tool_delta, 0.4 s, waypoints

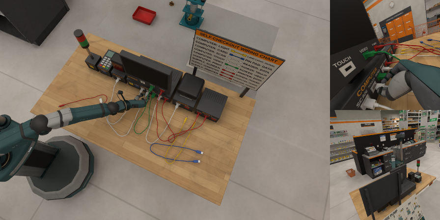R -124 1190 540, 37 47 80, 90 3 -43, 4, tips 15 34 124, 16 61 125, 7 45 63. Base. Camera 2088, 0 94 35, 100 0 0

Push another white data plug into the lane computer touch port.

R499502503500500500496t501507498i501494498m500500500 B500500500
